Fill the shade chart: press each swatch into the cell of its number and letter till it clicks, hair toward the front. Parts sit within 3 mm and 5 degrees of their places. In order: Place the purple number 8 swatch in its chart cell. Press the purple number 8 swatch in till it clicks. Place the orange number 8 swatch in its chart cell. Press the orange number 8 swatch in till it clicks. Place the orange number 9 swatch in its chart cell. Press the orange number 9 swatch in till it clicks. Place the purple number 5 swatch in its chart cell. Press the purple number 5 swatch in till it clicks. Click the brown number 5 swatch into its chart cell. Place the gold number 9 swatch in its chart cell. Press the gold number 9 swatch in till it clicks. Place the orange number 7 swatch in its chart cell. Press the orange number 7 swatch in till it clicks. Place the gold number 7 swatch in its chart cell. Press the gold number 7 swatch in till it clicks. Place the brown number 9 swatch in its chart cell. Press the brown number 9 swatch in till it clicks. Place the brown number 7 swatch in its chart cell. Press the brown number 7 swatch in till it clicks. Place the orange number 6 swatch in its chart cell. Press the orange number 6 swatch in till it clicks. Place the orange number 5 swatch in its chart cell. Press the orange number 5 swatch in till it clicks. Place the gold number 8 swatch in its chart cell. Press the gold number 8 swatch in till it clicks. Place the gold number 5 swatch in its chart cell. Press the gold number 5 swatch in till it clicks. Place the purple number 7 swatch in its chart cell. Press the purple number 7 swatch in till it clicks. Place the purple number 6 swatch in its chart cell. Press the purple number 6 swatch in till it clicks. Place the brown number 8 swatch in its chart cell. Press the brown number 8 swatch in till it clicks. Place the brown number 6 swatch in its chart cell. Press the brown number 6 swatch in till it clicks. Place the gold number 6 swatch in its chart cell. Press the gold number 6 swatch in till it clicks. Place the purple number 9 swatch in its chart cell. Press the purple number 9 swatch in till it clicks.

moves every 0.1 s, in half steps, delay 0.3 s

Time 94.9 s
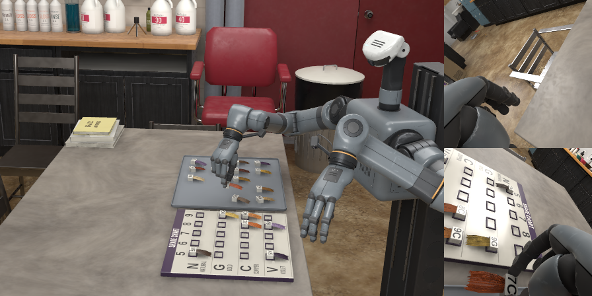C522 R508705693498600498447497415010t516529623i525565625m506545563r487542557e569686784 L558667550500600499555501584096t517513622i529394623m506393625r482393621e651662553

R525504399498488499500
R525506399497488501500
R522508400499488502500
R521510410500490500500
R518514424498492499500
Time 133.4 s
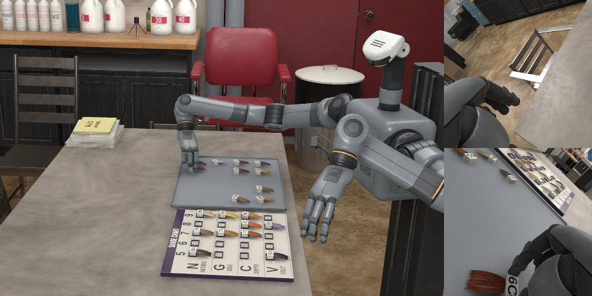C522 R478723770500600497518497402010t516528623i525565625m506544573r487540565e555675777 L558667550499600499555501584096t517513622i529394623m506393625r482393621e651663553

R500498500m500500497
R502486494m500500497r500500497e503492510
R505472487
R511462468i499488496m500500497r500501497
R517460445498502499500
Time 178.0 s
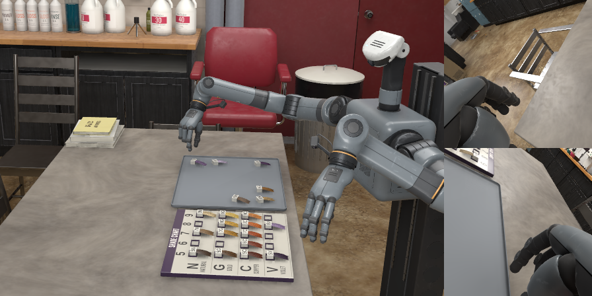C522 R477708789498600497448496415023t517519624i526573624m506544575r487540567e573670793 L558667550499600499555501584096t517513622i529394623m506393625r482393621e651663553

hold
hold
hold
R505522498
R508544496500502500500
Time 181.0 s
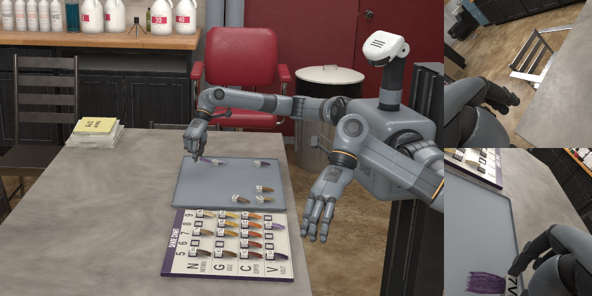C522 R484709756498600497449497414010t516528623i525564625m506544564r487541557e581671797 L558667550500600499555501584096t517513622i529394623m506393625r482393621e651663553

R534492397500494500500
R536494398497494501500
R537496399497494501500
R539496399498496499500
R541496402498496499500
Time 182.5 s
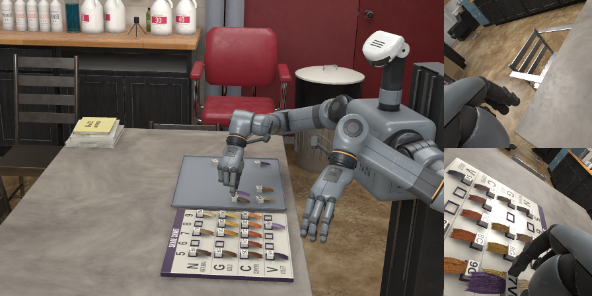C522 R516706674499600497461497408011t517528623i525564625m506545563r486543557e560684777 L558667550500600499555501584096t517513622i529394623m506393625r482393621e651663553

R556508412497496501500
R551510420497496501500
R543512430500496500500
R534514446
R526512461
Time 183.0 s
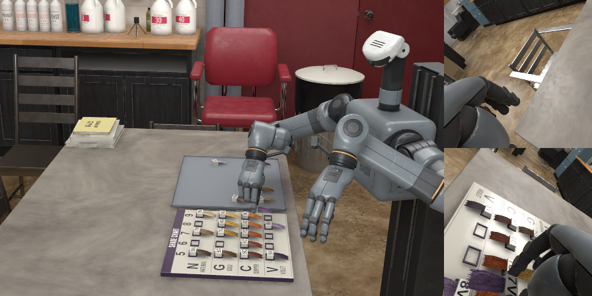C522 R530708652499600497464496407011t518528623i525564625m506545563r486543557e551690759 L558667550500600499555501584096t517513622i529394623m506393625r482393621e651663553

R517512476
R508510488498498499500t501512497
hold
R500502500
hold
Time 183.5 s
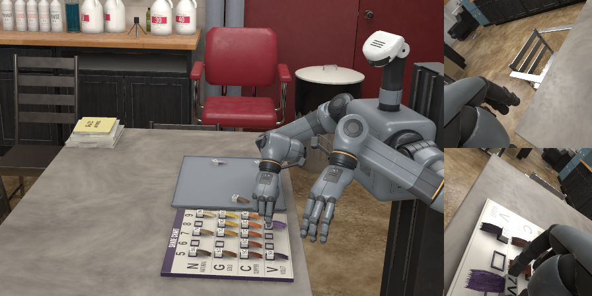C522 R537711640499600497466497406011t518528623i525564625m506545563r486543557e549693750 L558667550499600499555501584096t517513622i529394623m506393625r482393621e651663553

hold
R499516502500508500500
R499532504500514500500
R499536504
R499528502
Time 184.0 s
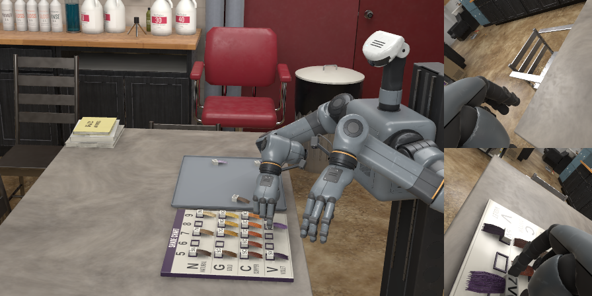C522 R537712640499600496465496406011t516528623i525564625m506545563r486543557e549694750 L558667550499600499555501584096t517513622i529394623m506393625r482393621e651663553

R500520500
R500512500t502509498i499491497
R500506500t501503499i500497499
Rt500499500i500501500
R500500500i500502500
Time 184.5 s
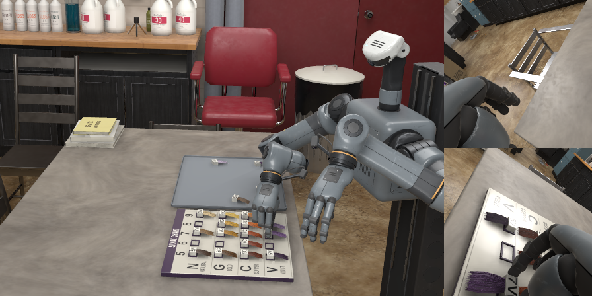C522 R537720640499600497460497408011t516528623i525564625m506545563r486543557e552697752 L558667550499600499555501584096t517513622i529394623m506393625r482393621e651663553

R500496500t500499500i500503500
R500482500t500498500i500503500
R498470495t501494500i501506500m500500502r500499501
R490476475i501506500m500499505r500499505
R482494460m500498507r500497506e480486459
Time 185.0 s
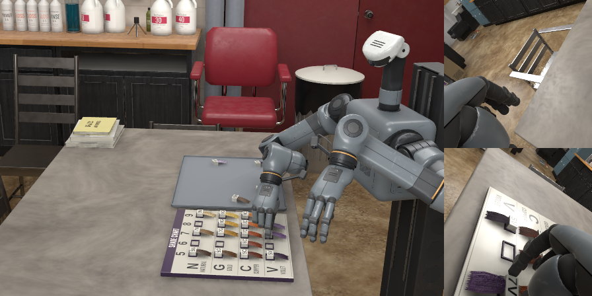C522 R537718640499600497460496408015t516525623i525567625m506545563r486543557e551697751 L558667550499600499555501584096t517513622i529394623m506393625r482393621e651663553

R485506465m500499508r500498507
R493512485m500500506r500499505
R497516497r500500504
R497520501m500500502
R497530501t500500501m500500501
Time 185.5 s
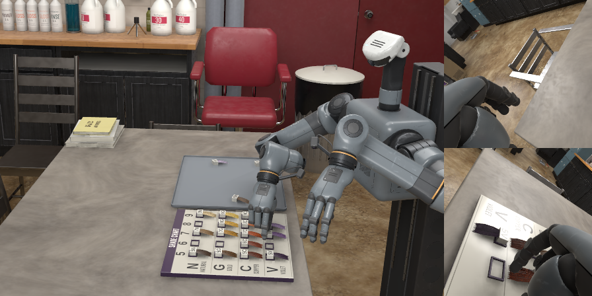C522 R534717633499600497461496408023t517519623i526573625m506544573r487540565e548694745 L558667550499600499555501584096t517513622i529394623m506393625r482393621e651663553

R498536499
R497538501
Rt500501501
hold
Rt500501501
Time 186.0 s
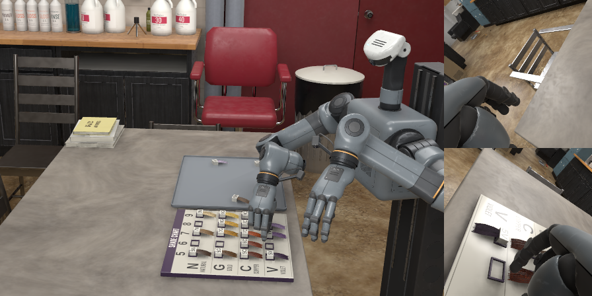C522 R534717633499600497461497408023t517519623i526573625m506544574r487540567e548694744 L559667551499600499555501584096t517513622i529394623m506393625r482393621e651663553

R497534503
R497522503
R499506504497502501500t500501501
R499486502t500501501
R498466506
R492456523
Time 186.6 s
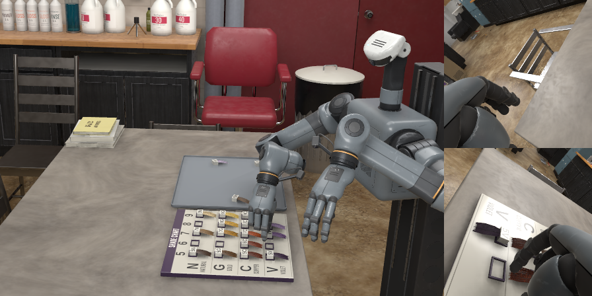C522 R534717633500600498461498408022t517520624i526573625m506544574r487540567e548694744 L558667551499600499555501584096t517513622i529394623m506393625r482393621e651663553

R482462545t500499499
R469472570
R461478586500498500500
R460484596
R461486599500496500500
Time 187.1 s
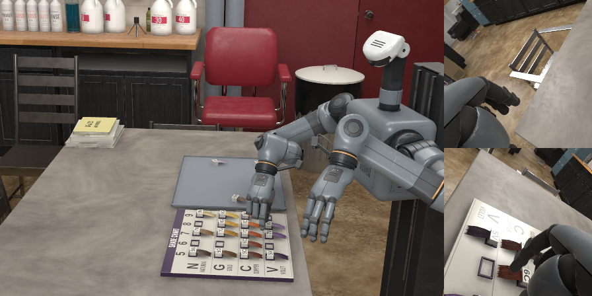C522 R531708640499600496460496408022t517520624i526573625m506544575r487540567e548691752 L558667550499600499555501584096t517513622i529394623m506393625r482393621e651663553

R463490601500494500500
R464492602500494500500
R470494604501494498500
R474494605501494498500
R476496604500492500500
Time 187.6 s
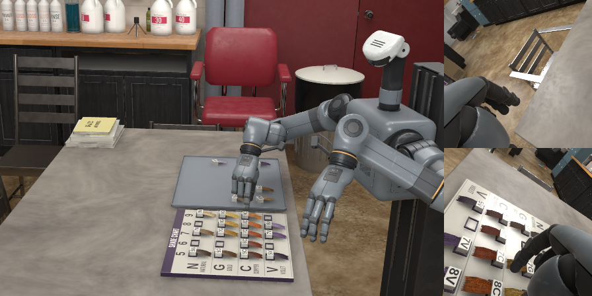C522 R521705667498600496463496407023t517519623i526573625m506544575r487540567e558684775 L558667550499600499555501584096t517513622i529394623m506393625r482393621e651663553

R480496605502492501500
R486498607502492501500e561472549
R490498609501492498500
R494500608501490498500
R500500608502490501500
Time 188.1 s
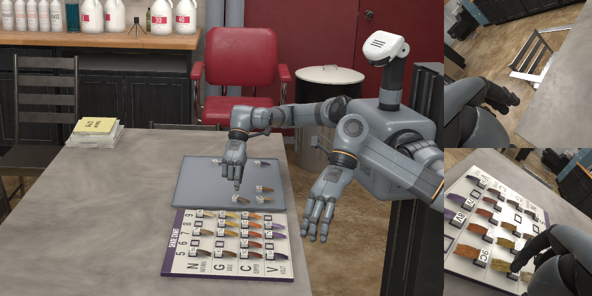C522 R515703696498600496470496405023t517519623i526573625m506544575r487540567e575675793 L558667550499600499555501584096t517513622i529394623m506393625r482393621e651663553

R507502608502490501500
R511502608501490498500
R516502607501490498500
R519504608503488499500
R524506606503488499500
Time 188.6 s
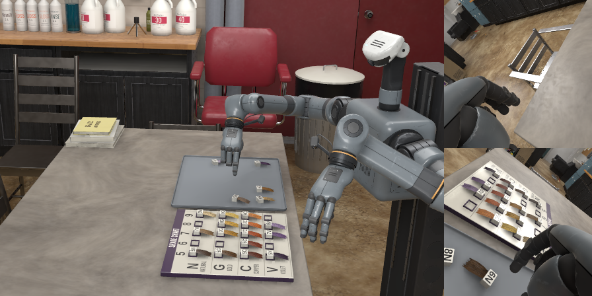C522 R516703729498600496480495402023t517519623i526573625m506544575r487540567e592672801 L558667550499600499555501584096t517513622i529394623m506393625r482393621e651663553

R530506604501490498500
R535508605501492498500
R540508605503492499500
R543510602503492497500
R544512598501492496500
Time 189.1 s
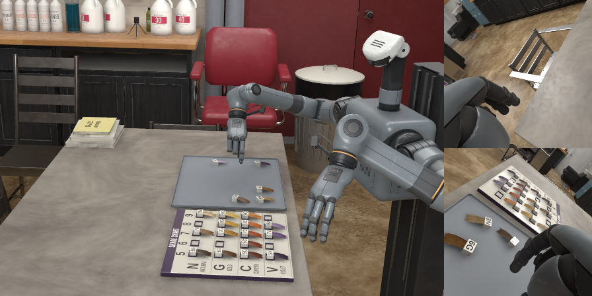C522 R522704754498600495489495401023t517519623i526573625m506544575r487540567e606678802 L558667550499600499555501584096t517513622i529394623m506393625r482393621e651663553

R541514589501494498500
R539514577501494498500e533488503
R532514560e529472508
R525514545503496497500e521480505
R514514528
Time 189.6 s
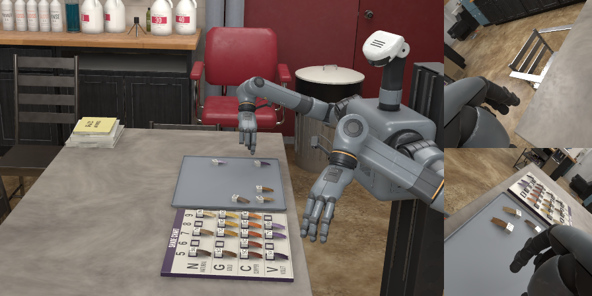C522 R534706780499600495496495400023t517519623i526573625m506544575r487540567e617680801 L558667550499600499555501584096t517513622i529394623m506393625r482393621e651663553

R505512515
R504508508500500500500
hold
hold
hold
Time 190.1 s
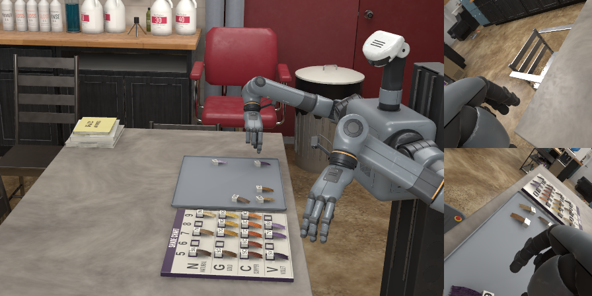C522 R539709789500600496499496400023t517519623i526573625m506544575r487540567e620678802 L558667550500600499555501584096t517513622i529394623m506393625r482393621e651663553

R503522497500498500500
R506542496
R505548498500498500500
R503544499
R500534500
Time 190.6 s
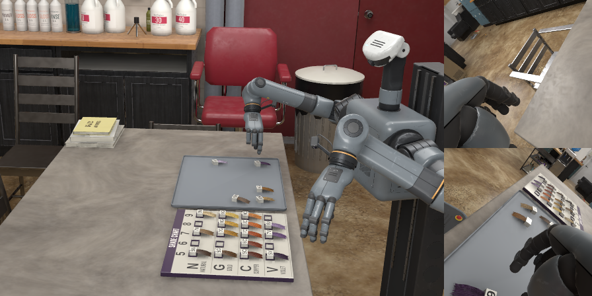C522 R539712789500600496500496400023t517519623i526573625m506544575r487540567e621679801 L558667550499600499555501584096t517513622i529394623m506393625r482393621e651663553

R500526500t500503500i500498500
R500516500t500508500i499492500
R500510500t500512500i499489500
R500506500t500511500i499489500
Rt500501500i500498500
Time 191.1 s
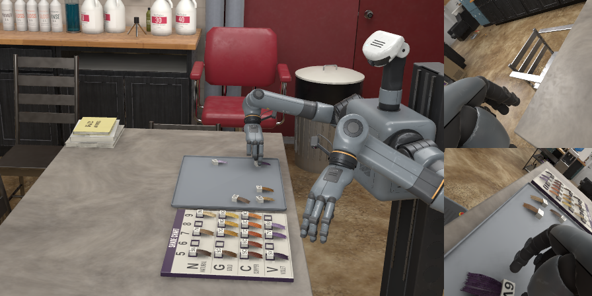C522 R540722788500600496501496400021t517520623i526572625m506544575r487540567e622682800 L558667550499600499555501584096t517513622i529394623m506393625r482393621e651663553

Rt501504499i500495498m500500498r500500498
Rt501509497i499491496m500500497r500500497
Rt501510497i499490496
Rt501512497i499488497m500500497r500500497
R499496497t502512497i499489497m500500497r500500497
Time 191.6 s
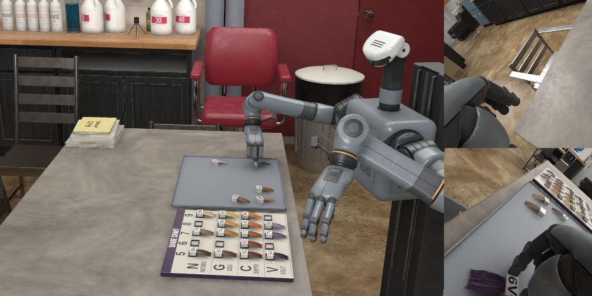C522 R540723788500600496501496400011t517527624i525565625m506544573r487540565e622682800 L558667550499600499555501584096t517513622i529394623m506393625r482393621e651663553

R498484493m500500497
R495472485m500500497r500500497e496486505
R487464466
R477462443m500500497r500500497
R468464421500502500500
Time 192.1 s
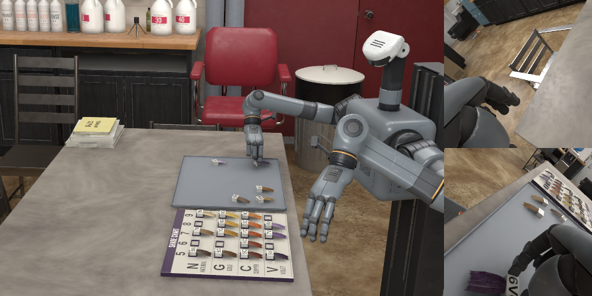C522 R539719786500600497501497400010t516528623i525564625m506544568r487540560e621681801 L558667550499600499555501584096t517513622i529394623m506393625r482393621e651662553

R465468405498504499500m500500497r500501498
R465474399498504499500
R466478397500504500500e456482506
R469482396500506500500t503511498m500501499r500501499e454478505
R472486393498506499500e451480502
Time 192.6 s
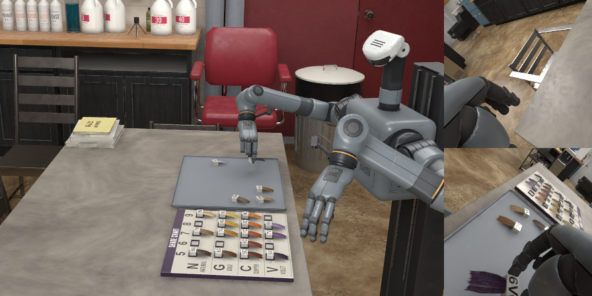C522 R531711765500600497499497400010t516528623i525564625m506544565r487541558e613679802 L558667550499600499555501584096t517513622i529394623m506393625r482393621e651662553

R474488391497508501500
R476488392497508501500
R481490392499508502500
R485492391499508502500
R487494392497508501500
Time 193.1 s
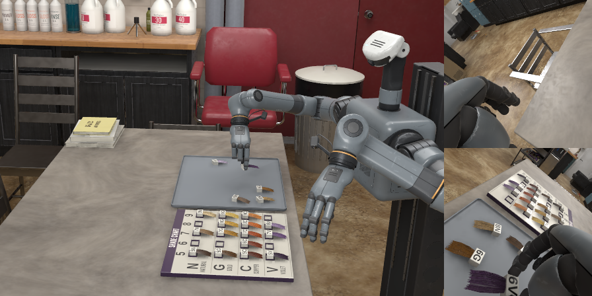C522 R522707736500600497493497400010t516528624i525564625m506545564r487542557e598672802 L558667550499600499555501584096t517513622i529394623m506393625r482393621e651663553

R490496390497510501500
R495496388497510501500
R501496388499508502500
R505498389499508502500
R507500388497508501500
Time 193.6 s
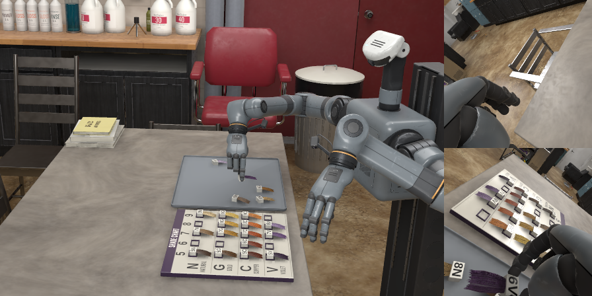C522 R519705706500600497485497401010t516528624i525564625m506545564r487542557e580670797 L558667550499600499555501584096t517513622i529394623m506393625r482393621e651663553

R512500388497508501500
R515502389500510500500
R520502388500510500500t503512497r500501500
R524504390499508502500
R526504390499506502500
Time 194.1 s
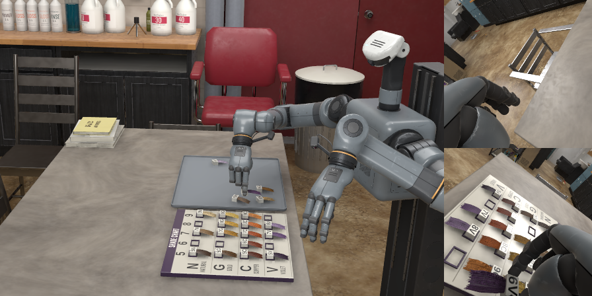C522 R522705673500600497476497403010t516528624i525564625m506545564r487542557e561679781 L558667550500600499555501584096t517513622i529394623m506393625r482393621e651662553

R529506392499506502500
R531508392499506502500
R532510395499506502500
R533512406499506502500
R530512419497506501500
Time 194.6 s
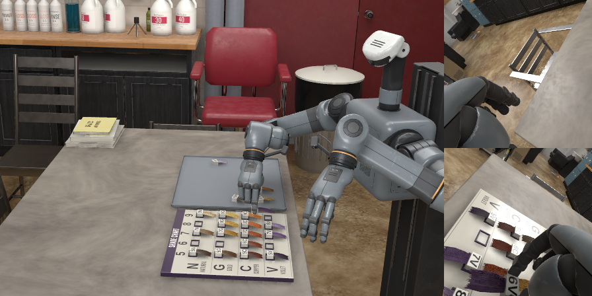C522 R528707647499600497471497404010t516528623i525564625m506545564r486543557e547686757 L558667550500600499555501584096t517513622i529394623m506393625r482393621e651662553

R524514436
R518514453500502500500
R510512472500502500500
R505510485
hold
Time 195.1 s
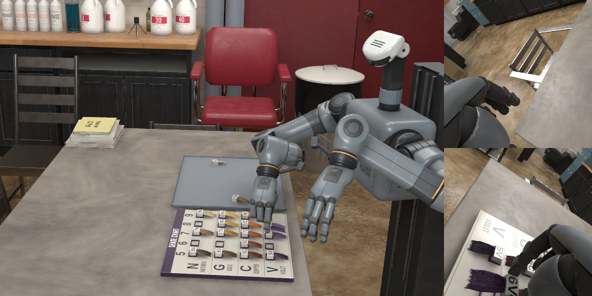C522 R536710626499600497466497406010t516528623i525564625m506545564r486543557e544689738 L558667550499600499555501584096t517513622i529394623m506393625r482393621e651662553

R500502500
hold
hold
R503518503500504500500
R504534506500508500500
R502534505
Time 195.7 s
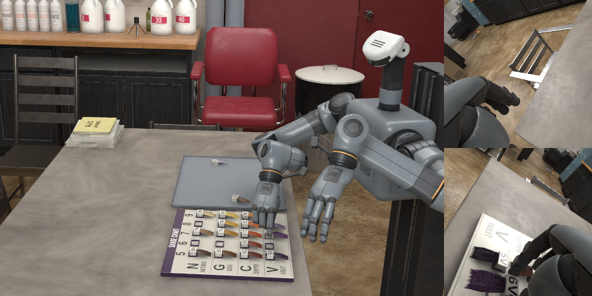C522 R536711625499600497466497406010t516528623i525564625m506545564r486543557e544690736 L558667550499600499555501584096t517513622i529394623m506393625r482393621e651663553

R501528503
R500520500
R500512500t502509498i499492498
R500508500t501503499i500497499
Rt500499500i500501500
